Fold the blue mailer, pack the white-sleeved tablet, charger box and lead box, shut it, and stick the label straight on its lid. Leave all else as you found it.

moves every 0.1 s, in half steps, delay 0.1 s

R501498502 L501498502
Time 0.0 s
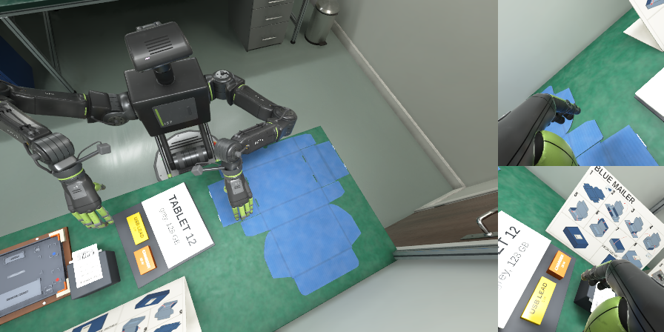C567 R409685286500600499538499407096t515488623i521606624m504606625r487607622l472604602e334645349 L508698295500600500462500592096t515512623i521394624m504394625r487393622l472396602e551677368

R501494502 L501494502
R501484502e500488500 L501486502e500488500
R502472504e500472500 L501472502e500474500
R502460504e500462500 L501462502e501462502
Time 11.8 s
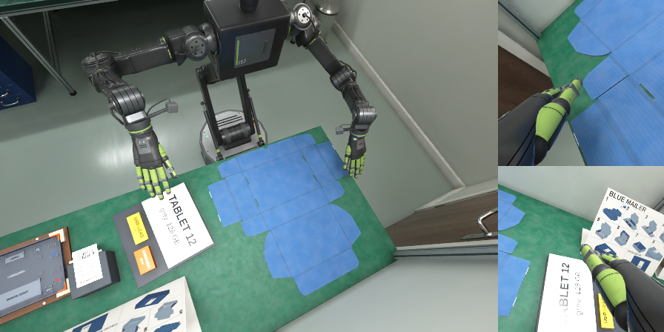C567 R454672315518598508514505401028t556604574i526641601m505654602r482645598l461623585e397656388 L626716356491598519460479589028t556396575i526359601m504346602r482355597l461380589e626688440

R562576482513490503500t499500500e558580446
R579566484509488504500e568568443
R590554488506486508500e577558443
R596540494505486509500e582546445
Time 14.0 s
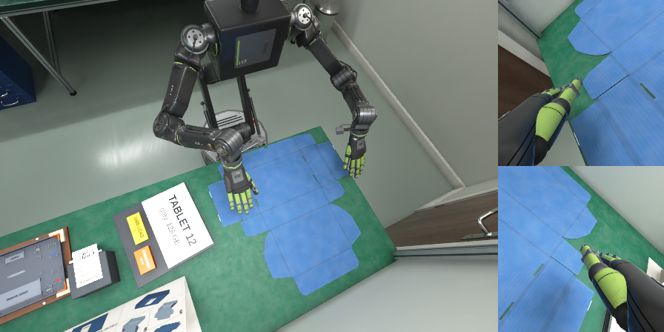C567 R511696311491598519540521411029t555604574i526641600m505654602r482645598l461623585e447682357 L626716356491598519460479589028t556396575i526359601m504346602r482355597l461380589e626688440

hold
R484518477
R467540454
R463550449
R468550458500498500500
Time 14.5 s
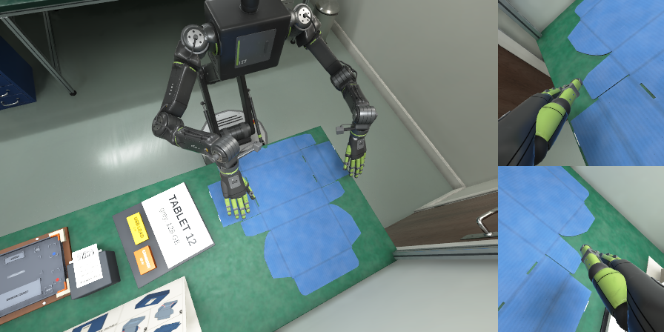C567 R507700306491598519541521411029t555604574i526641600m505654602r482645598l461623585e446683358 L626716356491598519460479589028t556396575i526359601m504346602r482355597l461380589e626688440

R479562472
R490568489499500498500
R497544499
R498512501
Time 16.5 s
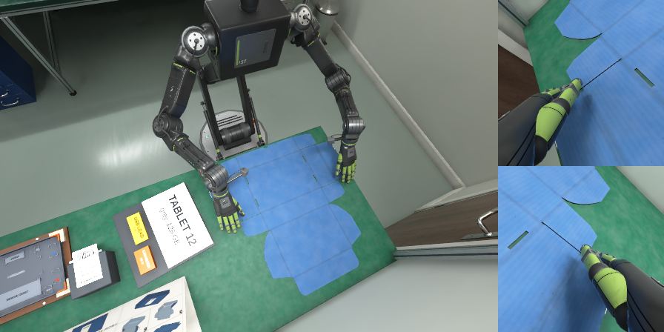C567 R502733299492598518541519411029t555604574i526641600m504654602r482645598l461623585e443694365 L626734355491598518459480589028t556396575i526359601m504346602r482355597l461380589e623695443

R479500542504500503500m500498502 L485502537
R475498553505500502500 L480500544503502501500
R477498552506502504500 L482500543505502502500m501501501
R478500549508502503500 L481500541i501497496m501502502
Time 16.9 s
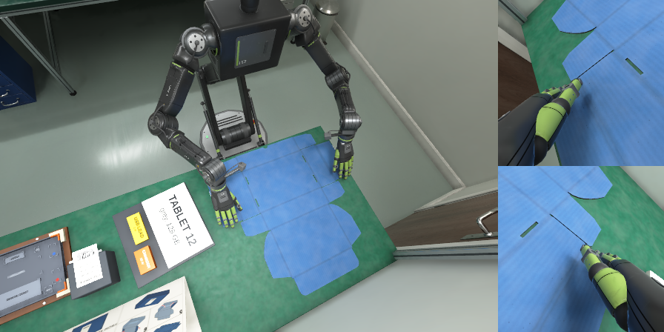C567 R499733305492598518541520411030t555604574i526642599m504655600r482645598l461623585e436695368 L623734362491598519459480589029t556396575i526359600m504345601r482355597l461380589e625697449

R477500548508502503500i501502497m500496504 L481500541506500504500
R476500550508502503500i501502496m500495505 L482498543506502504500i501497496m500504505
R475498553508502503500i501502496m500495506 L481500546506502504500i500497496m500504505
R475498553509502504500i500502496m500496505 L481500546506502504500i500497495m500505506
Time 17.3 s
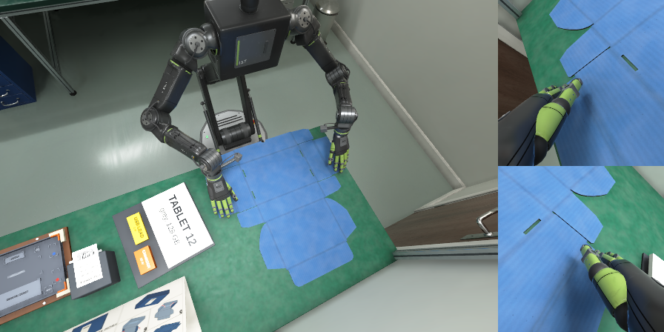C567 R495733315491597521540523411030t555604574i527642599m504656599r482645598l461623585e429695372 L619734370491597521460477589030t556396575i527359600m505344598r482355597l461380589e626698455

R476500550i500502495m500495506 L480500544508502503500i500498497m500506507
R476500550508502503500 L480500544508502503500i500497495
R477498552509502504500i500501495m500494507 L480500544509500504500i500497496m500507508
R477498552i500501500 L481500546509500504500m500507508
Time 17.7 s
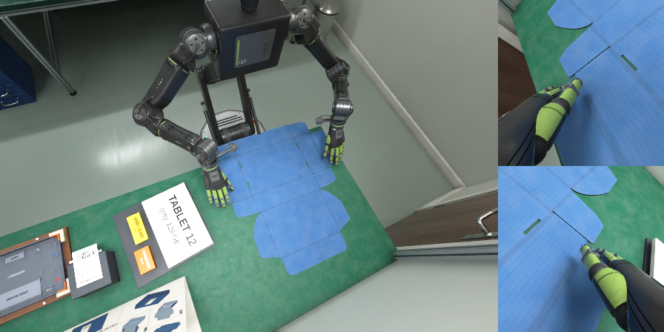C567 R490732326490597524538526411031t555604574i527643596m505656598r482645597l461623585e422694377 L615733379490597524462474589030t556396575i526358599m504343598r482355597l461380589e628698462

R477498548508502503500m500493508 L482500543509502504500m500508509
R485500532 L488502529m500508509
Ri500499502m499492509 Li500499498m500508509
Ri500499501 Lm500508509l500497497
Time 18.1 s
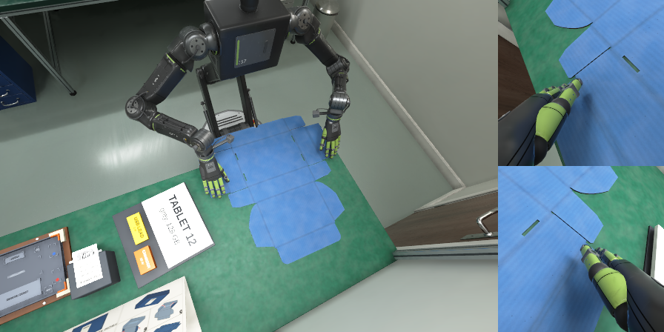C567 R486731335489596526537528412031t555604574i527644596m505656599r482645598l461623585e416691380 L611732387489596527463471588030t556396575i526358599m504345599r482355597l461380589e629698467

Rm499492510 Li501500500m500509510
R498502505m499491510 Li501498498
R496502509 L497504508i501498497l499498497
R495504512m500493508 L495504512i500497496m500509509l499498497
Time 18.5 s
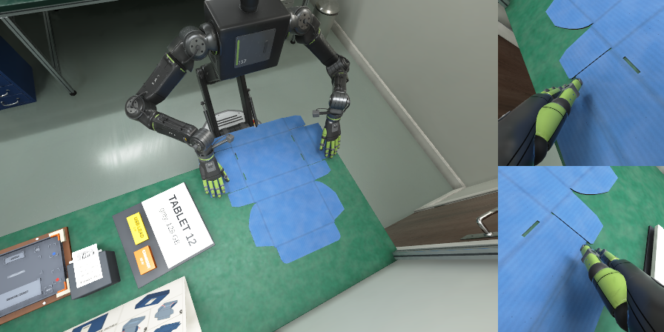C567 R486731335489596526537528412031t555604574i527643597m504655600r482645598l461623585e416691380 L611732387489596526463471588029t556396575i527359600m504346601r482355597l461378586e629698467

R494504514m500492508 L494504514m500509510
R494502514 L494506514i500497496l500499498
R496502513m500492509 L495504512m500509510
R496504511m500491510 L497504508m500509510
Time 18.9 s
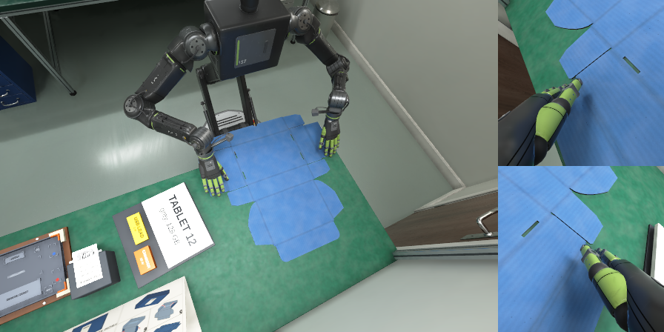C567 R485731336489596526537528412030t555604574i527643597m504654601r482645598l461623585e415691381 L610732389489596526463471588030t556396575i527358599m504345600r482355597l460378586e629698468

Lm500510510l499497497
R496504506m500491509 L498504505
Rm500492508 Lm500510510l499497496
Rm500492509 Lm500510510l500500499
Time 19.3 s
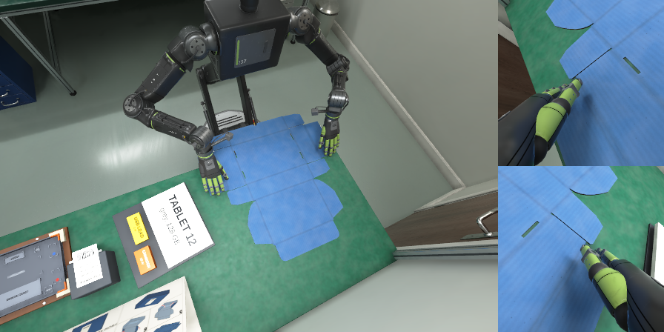C567 R485731337489596526537528412030t555604574i527643597m504655601r482645597l461623585e414690381 L610732389489596526463471588029t556396575i527358599m504346601r482355597l460377585e629698468

Rm500490510 Ll500501501
R499490507505494502500m500489511 L501494502504502503500
R504462507505484502500m500491509 L509472491501506502500
R507450510503478501500m501492507 L517462480496508502500
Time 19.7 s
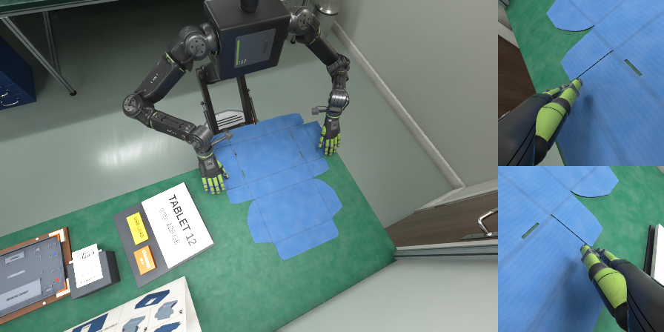C567 R485729337488596527540529413028t555604574i527643597m504649607r482645598l461623585e414690381 L610731389489596527464471589027t556396575i527358599m504351606r482355597l460377585e629698468

R506464512500476500500m500501499 L522474477494512501500m500499499
R505486518501476497500m500507494 L524494481491516500500m500493493
R504494521501476497500m500507493 L526502480487518500500m500492492
R503494523499472498500m500505495 L529504478485518501500
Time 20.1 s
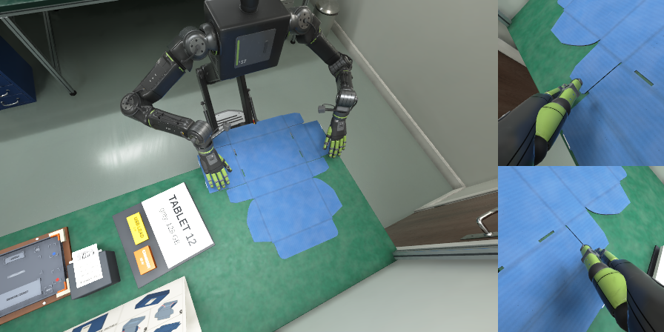C567 R486723340484596524556529422028t555604574i527643597m504650606r482645598l461623585e413687380 L615727384491597522474476594027t556396575i527358599m504351606r482355597l460377585e631695467

R502496526498468496500m500502497 L533508477485520501500
R503498528498468496500 L531508477484520499500m500499499
R503498528498466496500 L531508477484520499500
R505498527498466496500 L531508477484522499500
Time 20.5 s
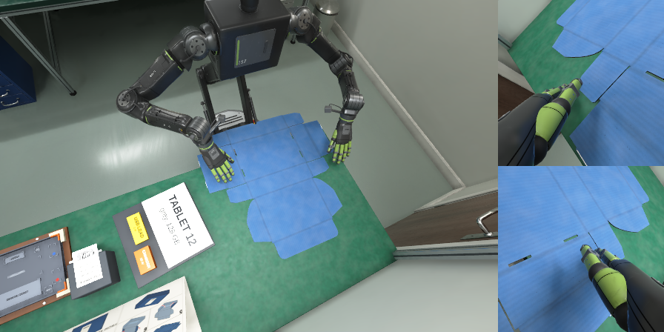C567 R487723345480596519573527438030t555604574i527643597m504653602r482645598l461623585e410685381 L623729378494599512489487599029t556396575i527358599m504347602r482355597l460377585e631695469

R503498528498466496500 L531508477484522499500
R503498528498466496500 L531508477485520501500
R503498528498468496500 L531506477485520501500
R501500529499468498500 L531506477484520499500
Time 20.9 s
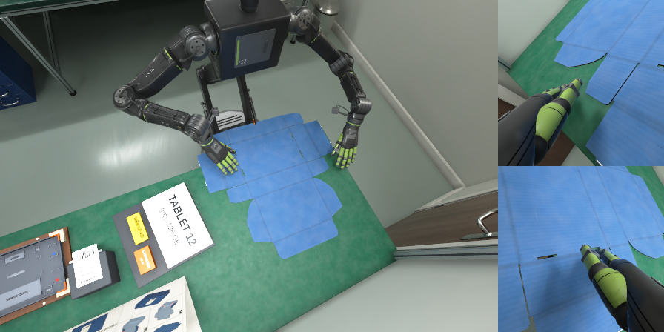C567 R488723351479597512588524459030t555604574i527643597m504653602r482645598l461623585e408683383 L630731372494600502505498600029t556396575i527358599m504347602r482355597l460377585e631695469

R499500530500468496500 L530506476484520499500
R498502528500468496500 L531508477484522499500
R496502527500468496500 L531508477484522499500
R495504530500468496500 L528510477484520499500
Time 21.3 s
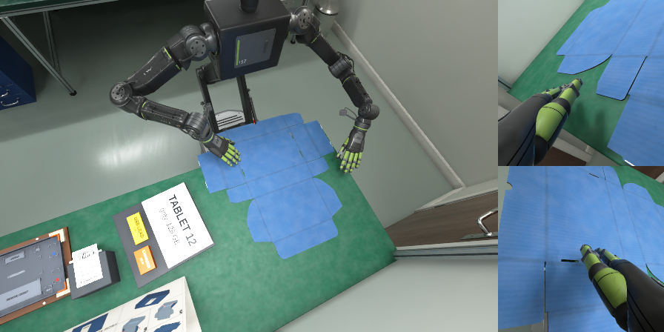C567 R488724356479598505596522482030t555604574i527643597m504653602r482645598l461623585e406681384 L637733366494599491522510597029t556396575i527358599m504347602r482355597l460377585e630696466

R491506531499466494500 L524510477487518500500
R487508531501464493500 L518514473485520501500
R486510530501466493500 L511518470483520502500
R486512530501466493500 L504524464482518505500
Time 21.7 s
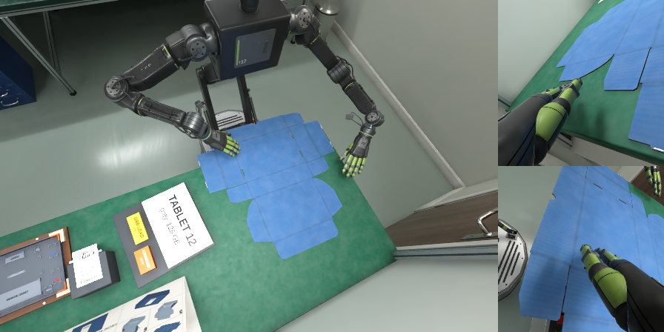C567 R486725363483598500598517508030t555604574i527643597m504653602r482645598l461623585e402677387 L642737360491598481536521591029t556396575i527358599m504347602r482355597l460377585e628697459

R484512531503466492500 L495528460483518506500
R484512531503468492500 L488532459484518508500
R483512529503468492500 L486532460481516507500
R486516525501472493500 L486528469485512505500
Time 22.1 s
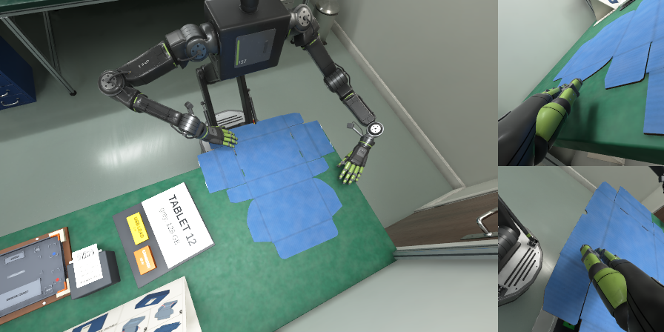C567 R483729369489599498594511533030t555604574i527643597m504653602r482645598l461623585e399672389 L640743350481594470546535581029t556396575i527358599m504347602r482355597l460377585e623697446

R494522514500484496500 L492514484493506504500
R499528507501494497500
R502530504501498497500
R502528504502498499500
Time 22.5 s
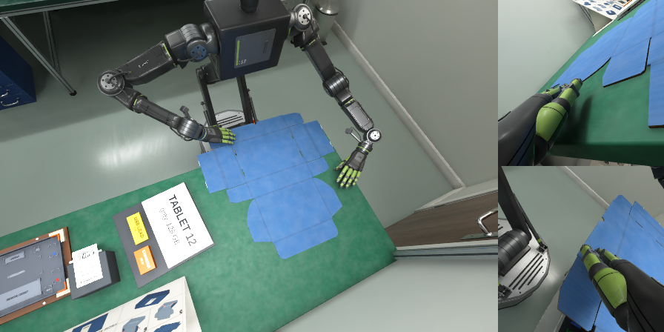C567 R482734371493600497590508544030t555604574i527643597m504653602r482645598l461623585e398672390 L638746346478591466549541577029t556396575i527358599m504347602r482355597l460377585e619695436

R502530504502496499500
R502530504501496497500
R502532504
R502526504500496500500m501499502
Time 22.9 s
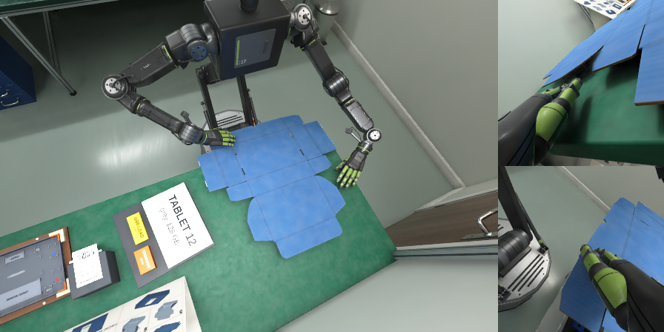C567 R482741372495600498589505546030t555604574i527643597m504654601r482645597l461623585e400677391 L638746347478591466549541577029t556396575i527358599m504347602r482355597l460377585e619695436

R501514502
Rm500500501
hold
Rm500501499r501498502 L499498503
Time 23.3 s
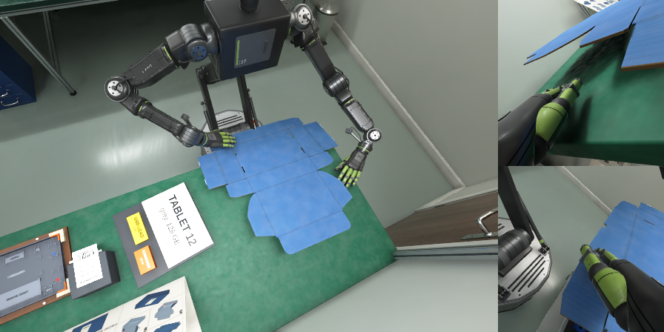C567 R483744372495600499588505547030t555604574i527643597m504654602r482646596l461623585e400680392 L639746347478591466549541577029t556396575i527358599m504347602r482355597l460377585e619695436

Rm500502498
Rr501498503
L493498495
L471496479499502498500
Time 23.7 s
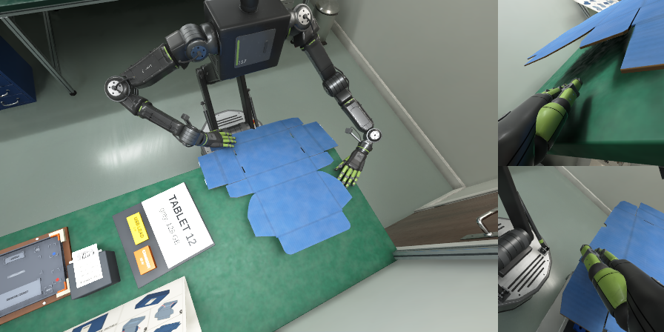C567 R483744372496600499588505547030t555604574i527643597m504654601r483646596l461623585e400680392 L638746347478591466549541577029t556396575i527358599m504347602r482355597l460377585e619695437

L453496465497504499500
L447498462498506501500
L448498464
Rr500498502 L447498466500504500500
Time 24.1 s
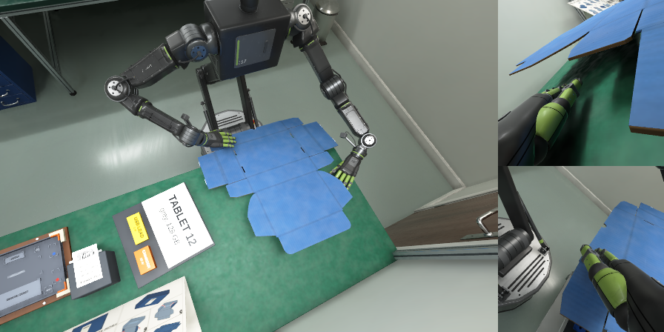C567 R483744372496600499588505547030t555604574i527643597m504654602r483646597l461623585e400680392 L629746339477591466551541575029t556396575i527358599m504347602r482355597l460377585e616696433

L447500466498504501500
Rr500498503 L448498464498504501500
Rr500497503 L449500465500504500500
L446498465497506499500
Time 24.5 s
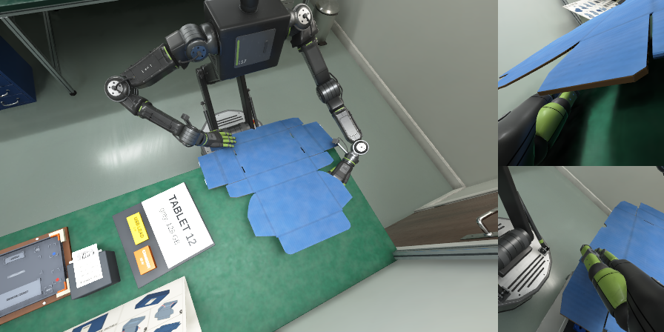C567 R483744372496600499588505547030t555604574i527643597m504654602r483646597l461623585e400680392 L617746331476591466553542574029t556396575i527358599m504347602r482355597l460377585e611696427

R499490503499502503500r500499502 L454500472
R498468505499508503500r500497503 L478498487
R499452507499514503500
R504450507501520502500m500501498 L502496504
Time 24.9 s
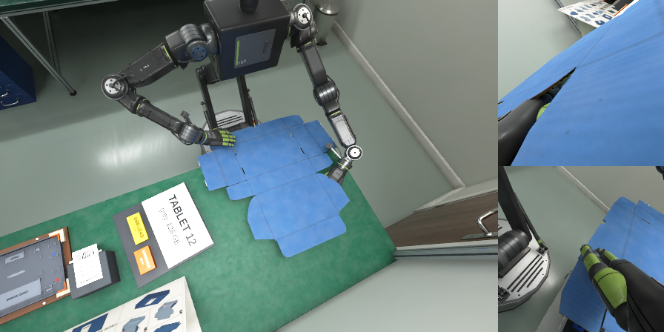C567 R482740372495600498590505544030t555604574i527643597m504654601r483644599l461623585e399677392 L609747325475591466555542572029t556396575i527358599m504347602r482355597l460377585e606694421

R510454506500524500500r500501499
R516464501500526500500r500502498
R521474496500528500500m500502498
R527480495500530500500m500502498
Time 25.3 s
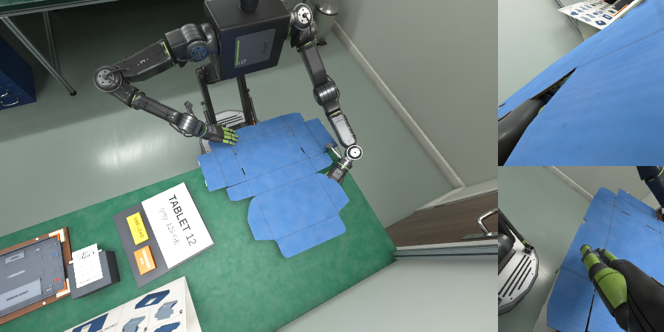C567 R485731373494600500596506526029t555604574i527643597m504652604r483644598l461623585e397668391 L609747325475591466555542572029t556396575i527358599m504347602r482355597l460377585e606694422

R530484494497534499500m500502497
R533488494497536499500m500502498
R535488494500536500500
R537488493500538500500
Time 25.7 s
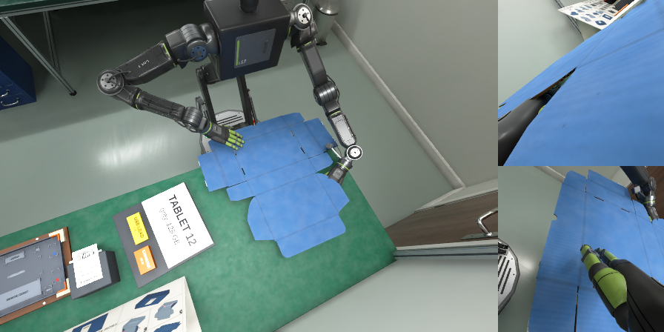C567 R492728371495600500600505500030t555604574i527643597m504654601r483644598l461623585e398672391 L609747325475591466555542572029t556396575i527358599m504347602r482355597l460377585e606694422

R534490492500538500500m500500499
R533492494500534500500m500499501
R533498494499534498500m500498502
R538506494496536497500
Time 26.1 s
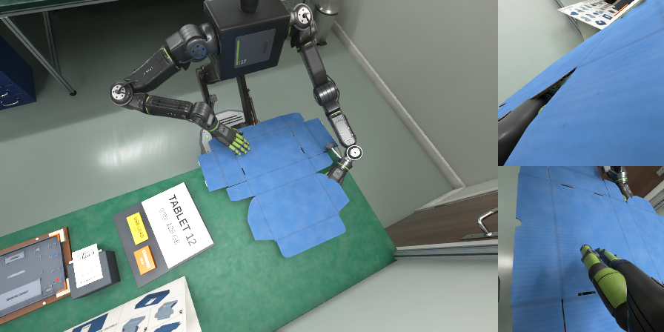C567 R499727369495600502596505472030t555604574i527643597m504655600r483644598l461623585e403683389 L609747325475591466555542572029t556396575i527358599m504347602r482355597l460377585e606694422

R541522497496536497500
R545548500497534495500
R538562503495528496500
R521552505496518497500
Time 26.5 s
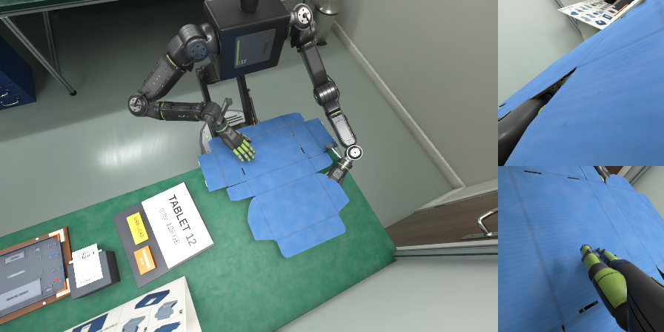C567 R508735367499600501585501448030t555604574i527643597m504654602r483644598l461623585e413699392 L609747325475591466555542572029t556396575i527358599m504347602r482355597l460377585e606694422

R505538506497508499500
R496536506501502502500
R494534505
R494528505m500496505
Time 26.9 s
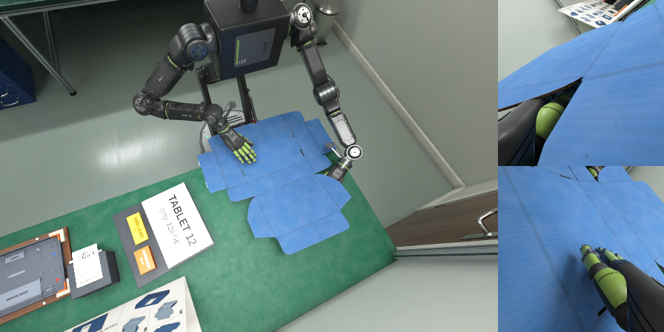C567 R510741368505600497581494442033t555604574i526645594m504658596r482646595l461623585e414705398 L609747326475591466555542572029t556396575i527358599m504347602r482355597l460377585e606694421

Ri500497504
Ri501496505m500494508
Rm500493509r500497504
Rm500492510r500496505
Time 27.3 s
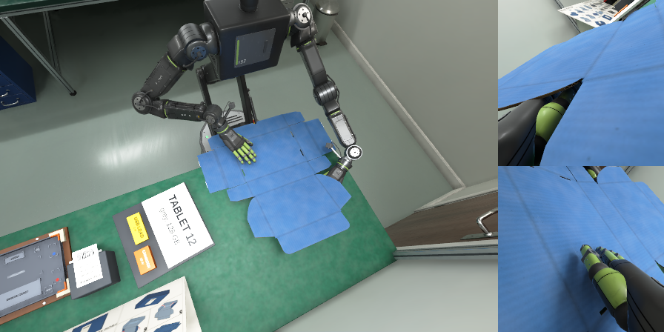C567 R510741368506600496581493442034t555604574i526646593m504659595r482647594l461623585e413705400 L609747326475591466555542572029t556396575i527358599m504347602r482355597l460377585e606694421

R495522503i501495506m500491511
R493524504m501490512r500495506
Ri501494507
R494524505m501489513r501494507
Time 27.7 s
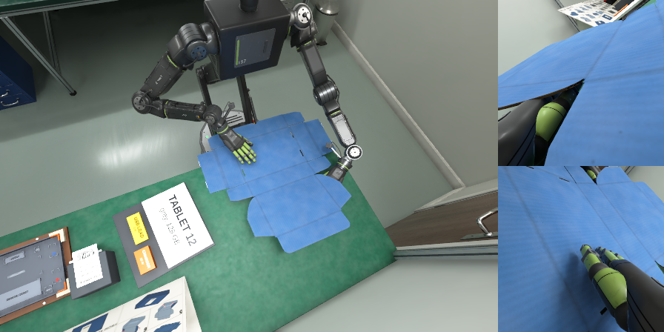C567 R510742368507600495581492442033t555604574i526646594m504658596r482647595l461623585e413705400 L609747326475591466555542572029t556396575i527358599m504347602r482355597l460377585e606694421

Ri501493507m501488514
Ri501493507m501487514
Ri501493507m501486515r501494507
Rm501485516
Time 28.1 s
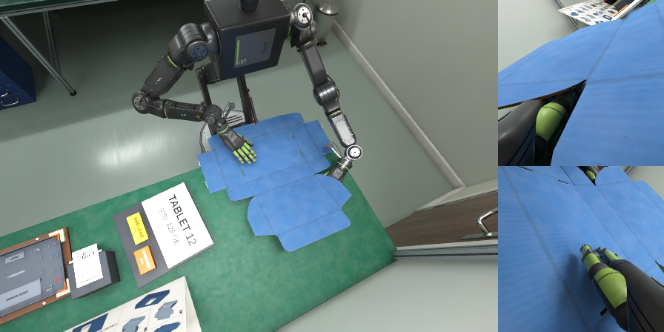C567 R511742368507600494581491442032t555604574i526644596m504657598r482646597l461623585e413705400 L609747326475591466555543572029t556396575i527358599m504347602r482355597l460377585e606694421

Ri501493507 L500496500
R490526507i501493507m501484516r500495505 L501484502507500496500
R490528507i501494507m501484517r500496504 L500458509517500489500
Rm501483517 L497438517521500485500e540500534
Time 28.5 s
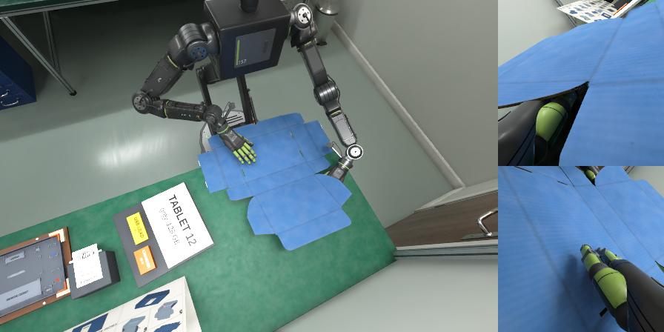C567 R511742368507600494581491442031t555604574i527643597m504656599r482645598l461623585e413705400 L610745326477592469556539573029t556396575i527358599m504347602r482355597l460377585e606694422

Rr501495505 L490436525516500487500e544496538
Rm501485515 L486440534510500493500e536504540
Ri501495505m501485515r501496504 L481446541e533510546
Rm501484515 L479452547t500500499
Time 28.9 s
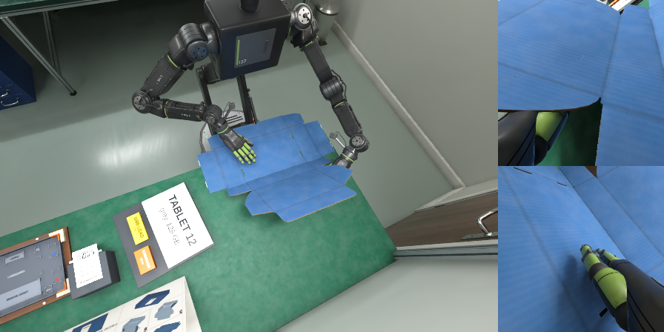C567 R511742368508600494581490442030t555604574i527642598m504655600r482644598l461623585e413705400 L608732333484596479558527577029t555396575i527358599m504347602r482355597l460377585e614695430

L475460553502502499500
Rm501483516 L475468557
Ri501496504m501481517 L474476558500500500500t501500500
L473486561t502500500
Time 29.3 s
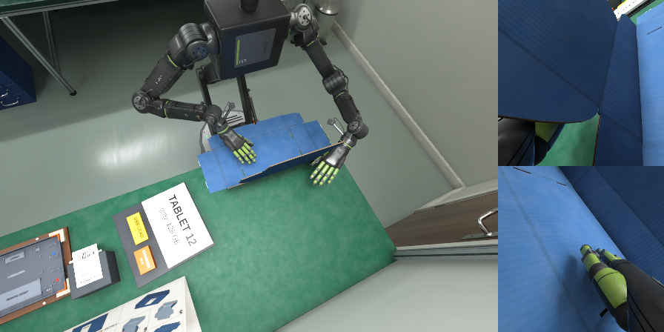C567 R511742368508600494581490443030t555604574i527642598m504655600r482644598l461623585e413705400 L603725344485597479559526577028t554396574i527358599m504347602r482355597l460377585e621698442

Rm501481518r501497504 L474496563
R488530508m501480518 L475504562499500498500
Ri501497504r501497503 L477512561494498492500t502501500
Ri501497504r501497503 L478520563491496487500
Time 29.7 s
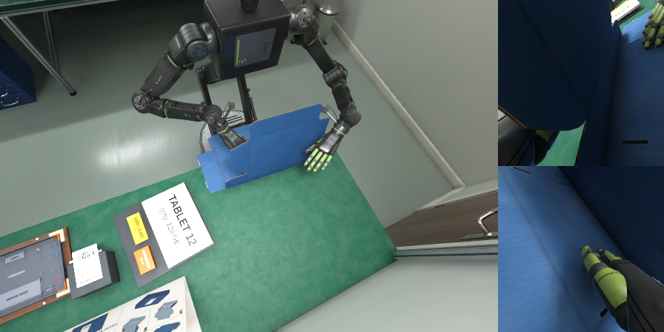C567 R511742368508600494581490443030t555604574i527643598m504655600r482645598l461623585e413705400 L597724358486597478558526577028t555396574i527358599m504347602r482355597l460377585e624701456

Rm501479519 L480530562486494480500t502501500i500498498
Ri501497503 L484528548486494480500i500497497
Rm501478520 L490516525492498488500
Li500498497
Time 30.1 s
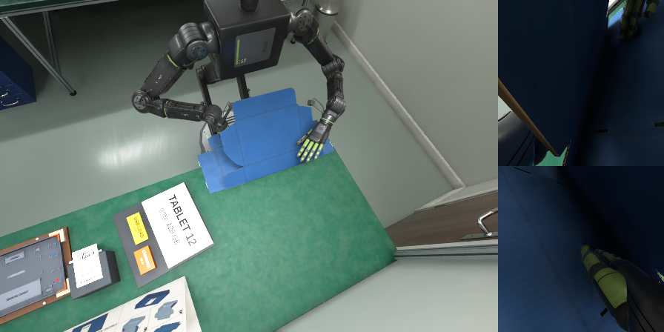C567 R511742368508600494581490442030t555604574i527643598m504655600r482645598l461623585e413705400 L594730370499595469558526577029t555396574i527356597m504347602r482355597l460377585e625703472

Rm501477520
R489530505 L501502497500500500500
Rm501476521 Li500498498
R480522505514500518500i501497503 L500502500
R461502502516504519500m501475521 L498504501499500498500
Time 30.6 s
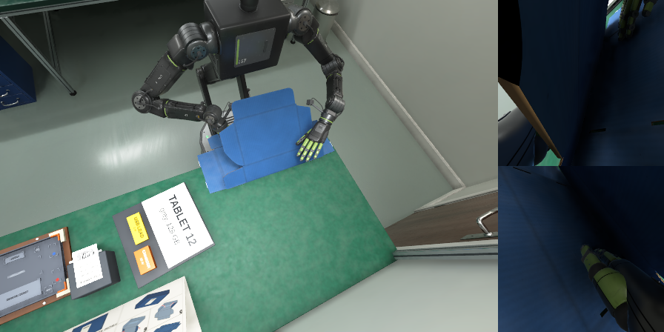C567 R511742368508599494581490443030t555604574i527643598m504655600r482644598l461623585e413705400 L594730370500595468558526577029t555396574i526357598m504347602r482355597l460377585e625703473

R437486496516508519500 L499506503498500496500t503501501
R418488488514514518500i500499501r500499501 L498506505
R408494482514518515500i499502497m497480516r499502498 L498504505498500496500t503502502
R405496476514520515500i499503497r499503497 L498506505498500496500
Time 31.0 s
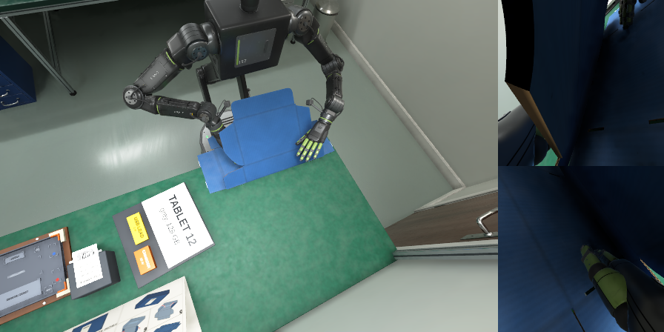C567 R501737367502600498578497438025t555604574i528640600m510647608r483642601l461623585e406695399 L594730370500595468558526577029t554395573i527355595m504347602r482355597l460377585e625703475

R413496479512518514500m493483512 L499506503498500496500
R434500484509514513500m493485511 L499506503t504503502
R452502489508510512500m492488509 Lt505503502
R455504491509510509500m493490508 L501504502500500496500t506504502
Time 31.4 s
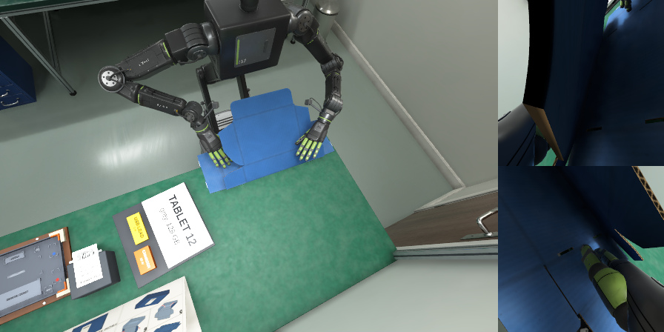C567 R485735362498600502571503430024t555604574i527643597m510642613r482645598l461623585e395673398 L594731371501594467558527577029t553395574i527355595m504347602r482355597l460377585e625704476

R458504492509510509500m493492506e501398462 L501504502t506504502
R459500490509510509500m492493505e522366442 L499506503t506504502
R455492478510514511500m492494504e529376452 L498510505497502495500t505503502
R457482464513518512500m491495504e529406469 L497514508495500491500
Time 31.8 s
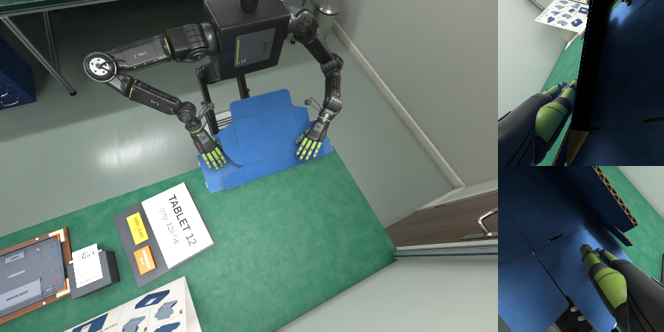C567 R478734360496600505568506427025t555604574i527643597m508643612r482645598l461623585e396651389 L594731371502594467558526577030t554396574i527355595m504347602r482355597l460377585e625704476

R461476459514520513500m492498502e527424477 L496518511495500491500
R468472460513516512500m494500500 L497522513495500491500
R485470467508510507500m499506495 L497528513496498488500t508505503
R502470472505504504500m504509492 L498532514495498487500t510506503
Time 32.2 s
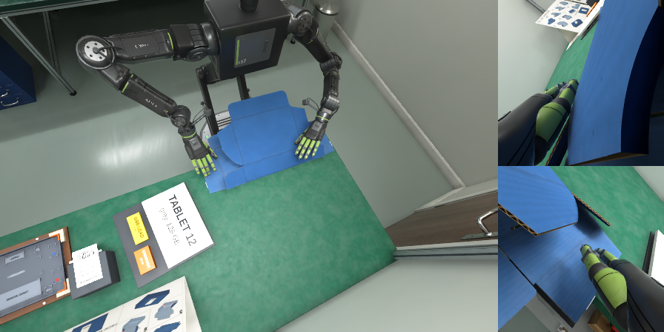C567 R470729353490599514557517420023t555604574i527643597m499640615r482645598l461623585e402633384 L593733372505593463558528577028t550394573i527355595m504347602r482355597l460377585e624705479

R509472478505500504500m506509492 L498538514495498485500t512507504
R510476479504500503500m505507492 L500538513496498484500t515508505
R507484487m502505494 L501530511500500487500t516508505
L502520504504502491500t518509505
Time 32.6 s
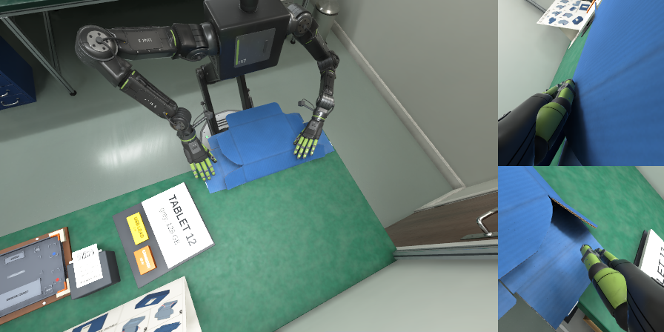C567 R471723347488598517555521419028t555604574i527643597m504650606r482645598l461623585e408624381 L593736374510590458557530577026t546392570i527355595m504347602r482355597l460377585e622706484

L504492489512506501500t517510506
L509466473520510512500t518511506
L515454454522512518500t515510506
L518452444522510520500t510508505
